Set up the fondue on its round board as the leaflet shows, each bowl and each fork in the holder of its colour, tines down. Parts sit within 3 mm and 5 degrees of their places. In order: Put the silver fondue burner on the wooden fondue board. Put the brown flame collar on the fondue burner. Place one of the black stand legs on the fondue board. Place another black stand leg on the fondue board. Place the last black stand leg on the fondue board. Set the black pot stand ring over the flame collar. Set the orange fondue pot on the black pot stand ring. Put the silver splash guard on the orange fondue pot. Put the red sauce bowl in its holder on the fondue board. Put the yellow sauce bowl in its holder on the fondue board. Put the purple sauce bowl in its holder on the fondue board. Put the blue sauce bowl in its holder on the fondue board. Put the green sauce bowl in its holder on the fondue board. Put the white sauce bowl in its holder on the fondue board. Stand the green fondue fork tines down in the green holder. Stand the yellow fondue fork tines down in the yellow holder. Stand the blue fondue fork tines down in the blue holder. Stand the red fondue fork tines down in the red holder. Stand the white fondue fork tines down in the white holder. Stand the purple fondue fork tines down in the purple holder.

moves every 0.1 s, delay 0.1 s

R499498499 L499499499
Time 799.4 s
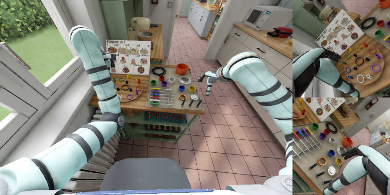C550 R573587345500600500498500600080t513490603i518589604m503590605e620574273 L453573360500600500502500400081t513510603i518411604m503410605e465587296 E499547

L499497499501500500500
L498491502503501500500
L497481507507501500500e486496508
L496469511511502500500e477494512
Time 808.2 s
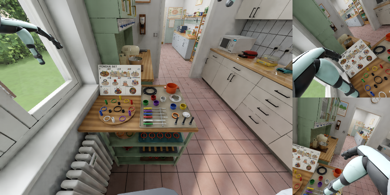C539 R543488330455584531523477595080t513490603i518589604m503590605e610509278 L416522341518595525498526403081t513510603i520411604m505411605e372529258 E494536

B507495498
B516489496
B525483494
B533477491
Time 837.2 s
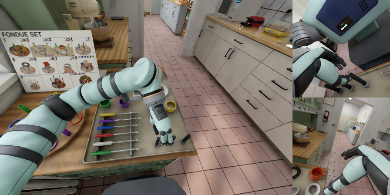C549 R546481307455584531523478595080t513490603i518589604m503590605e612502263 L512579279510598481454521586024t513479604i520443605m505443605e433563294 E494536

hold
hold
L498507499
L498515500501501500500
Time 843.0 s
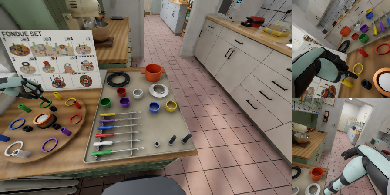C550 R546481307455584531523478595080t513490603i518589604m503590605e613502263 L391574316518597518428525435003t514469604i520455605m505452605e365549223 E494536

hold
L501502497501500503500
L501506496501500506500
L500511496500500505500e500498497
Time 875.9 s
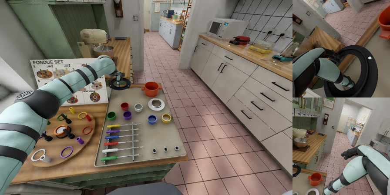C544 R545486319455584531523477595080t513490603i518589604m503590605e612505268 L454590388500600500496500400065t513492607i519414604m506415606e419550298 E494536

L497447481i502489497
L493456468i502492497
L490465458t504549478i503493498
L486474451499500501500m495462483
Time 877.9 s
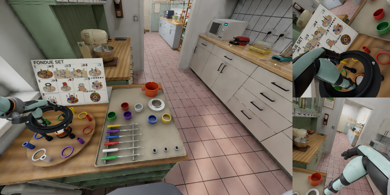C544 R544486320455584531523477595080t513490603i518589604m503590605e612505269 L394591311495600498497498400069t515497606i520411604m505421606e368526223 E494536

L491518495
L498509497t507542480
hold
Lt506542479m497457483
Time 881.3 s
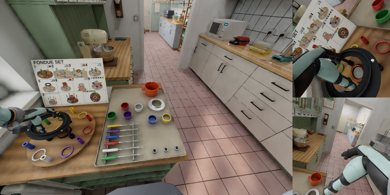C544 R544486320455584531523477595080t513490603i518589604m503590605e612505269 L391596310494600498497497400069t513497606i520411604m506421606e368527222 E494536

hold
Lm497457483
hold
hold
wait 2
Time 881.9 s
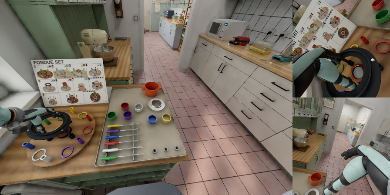C544 R544486320455584531523477595080t513490603i518589604m503590605e612505269 L391596310494600498497497400069t514497607i520411604m505421606e368527222 E494536

Lt506538482m496457483
Lt505538482
hold
Lt505538482m497457483
hold
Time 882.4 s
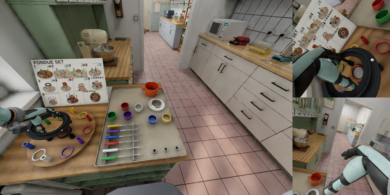C544 R544486320455584531523477595080t513490603i518589604m503590605e612505269 L391596310494600498497497400069t513497606i520411604m505421606e368527222 E494536

hold
hold
Lm498457483
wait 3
Lm498457483
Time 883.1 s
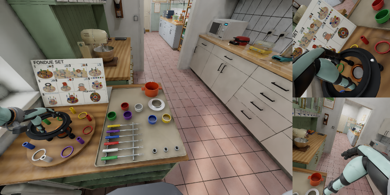C544 R544486320455584531523477595080t513490603i518589604m503590605e612505269 L391596310494600498497497400069t513497606i520411604m505421606e368527222 E494536

Lt506538482
hold
Lm499457483
Lt506538482
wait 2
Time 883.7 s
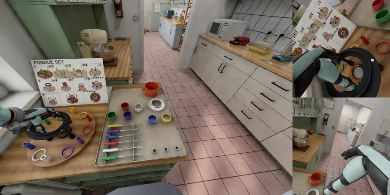C544 R544486320455584531523477595080t513490603i518589604m503590605e612505269 L391596310494600498497497400069t514497607i520411604m506421606e368527222 E494536

Lm498457483
Lt506538482
hold
L500497500501500499500
L500497501502501496500m497457483
L500497501502501494500
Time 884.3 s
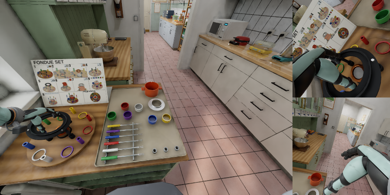C544 R544486320455584531523477595080t513490603i518589604m503590605e612505269 L391596310496600498497498400069t514497607i520411604m506421606e368526222 E494536

L499496501503501494500
L500496501503501494500t505538482
L500497501502501494500
L499497501502501493500
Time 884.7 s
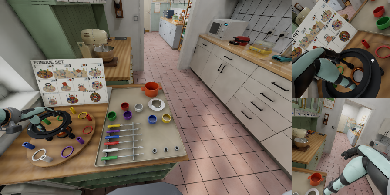C544 R544486320455584531523477595080t513490603i518589604m503590605e612505269 L391596311506600502495502400069t513497606i520411604m505421606e368526221 E494536

L499497501503501493500
L499497502503500494500
L500498501502500495500
L500498500501500497500
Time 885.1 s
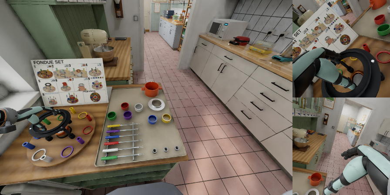C544 R544486320455584531523477595080t513490603i518589604m503590605e612505269 L391596313516599506495506400069t513497606i520411604m505421606e368526220 E494536

L500498500501500499500
Lm498457483
hold
Lt506538482
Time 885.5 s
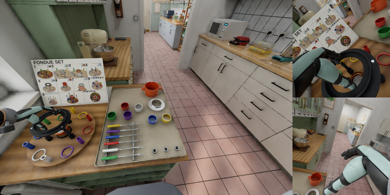C544 R544486320455584531523477595080t513490603i518589604m503590605e612505269 L391596313517598507495508400069t513497606i520411604m505421606e368526220 E494536

Lt507538482
Lm499457483
hold
hold
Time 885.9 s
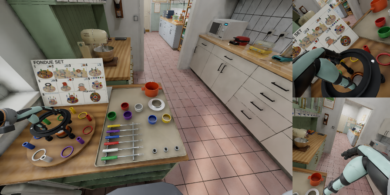C544 R544486320455584531523477595080t513490603i518589604m503590605e612505269 L391596313517598507495508400069t513497606i520411604m505421606e368526221 E494536

hold
hold
hold
hold
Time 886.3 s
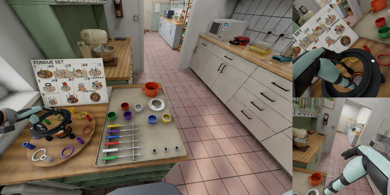C544 R544486320455584531523477595080t513490603i518589604m503590605e612505269 L391596313517598507495508400069t514497606i520411604m505421606e368526220 E494536

hold
Lm498457483
hold
hold
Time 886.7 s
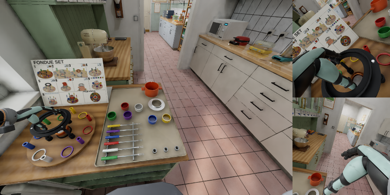C544 R544486320455584531523477595080t513490603i518589604m503590605e612505269 L391596313517598507495508400069t514497606i520411604m505421606e368526221 E494536

hold
hold
hold
hold
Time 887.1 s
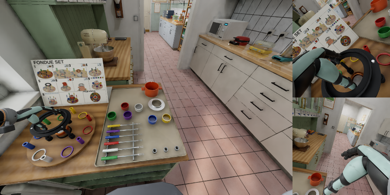C544 R544486320455584531523477595080t513490603i518589604m503590605e612505269 L391596313517598507495508400069t514497606i520411604m505421606e368526221 E494536

hold
hold
Lm497457483
hold
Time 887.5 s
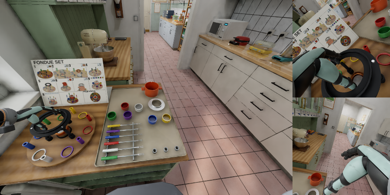C544 R544486320455584531523477595080t513490603i518589604m503590605e612505269 L391596313517598507495508400069t514497606i520411604m505421606e368526220 E494536

hold
hold
Lt507538482
Lm498457483
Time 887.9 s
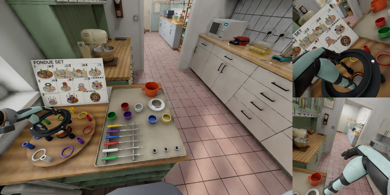C544 R544486320455584531523477595080t513490603i518589604m503590605e612505269 L391596313517598507495508400069t514497606i520411604m505421606e368526221 E494536

hold
hold
hold
L501499498500501497500
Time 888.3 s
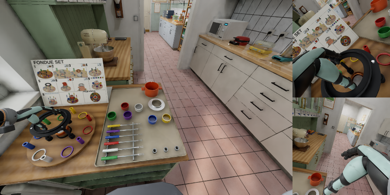C544 R544486320455584531523477595080t513490603i518589604m503590605e612505269 L391596313517598507495508400069t514497607i520411604m505421606e368526220 E494536

L501501498500501495500t506538482
L501504498500501496500
L500506498500500497500t506538482m499457483
L500506499
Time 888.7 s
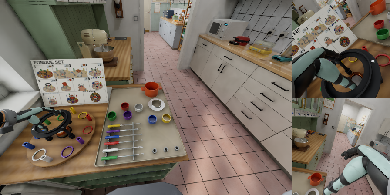C544 R544486320455584531523477595080t513490603i518589604m503590605e612505269 L391598312523597506494508400069t514497607i520411604m505421606e368527221 E494536

L501505499
L502504499t506538482
L501503499
hold
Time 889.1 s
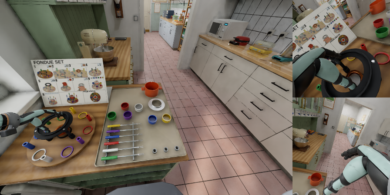C544 R544486320455584531523477595080t513490603i518589604m503590605e612505269 L391601313524597506494508400069t514497606i520411604m505421606e367528222 E494536

hold
L501498499
Lm498457483
hold
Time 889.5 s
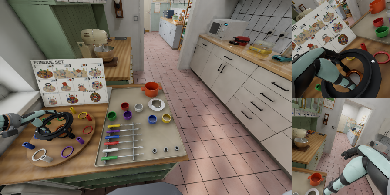C544 R544486320455584531523477595080t513490603i518589604m503590605e612505269 L391602313524597506494508400069t514497606i520411604m505421606e367528222 E494536

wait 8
Lt506538482
hold
hold
Lm497457483
hold
hold
hold
Lt507538482
Lm498457483
hold
hold
hold
hold
hold
hold
hold
Lt506538482
hold
hold
hold
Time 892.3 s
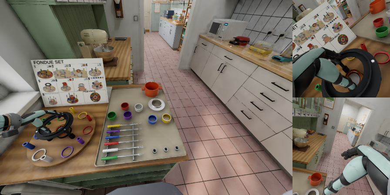C544 R544486320455584531523477595080t513490603i518589604m503590605e612505269 L391602313524597506494508400069t514497606i520411604m505421606e367528222 E494536

hold
Lm499457483
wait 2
Lt506538482
Lm498457483
Lt505538482
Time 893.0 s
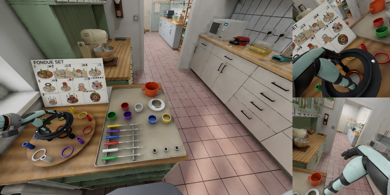C544 R544486320455584531523477595080t513490603i518589604m503590605e612505269 L391602313524597506494508400069t514497607i520411604m505421606e367528222 E494536

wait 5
Lt506538482
hold
hold
Lm497457483
hold
hold
Lt501515495i500507501m500490498
Lt500503498i500513501m500500499
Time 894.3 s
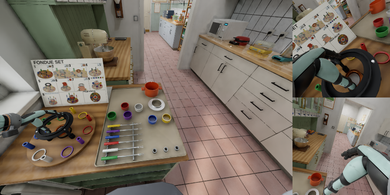C544 R544486320455584531523477595080t513490603i518589604m503590605e612505269 L391602313524597506494508400069t513497606i520411604m505421606e367528222 E494536

Lt499499498i500514501m500502499
Lt499501499i500505500m500504500
Lt499499499i500504500
Lt500499500i500501500m500501500
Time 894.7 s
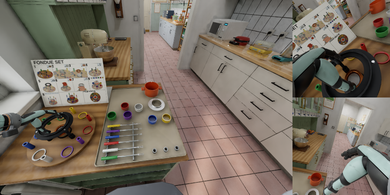C544 R544486320455584531523477595080t513490603i518589604m503590605e612505269 L391602313524597506494508400061t513497605i520424605m505424605e367528222 E494536

Lt500484500i499509500m500507499
Lt502470496i499516499m500514497
Lt500500499i500501500m500501500
Lt500510500i501495500
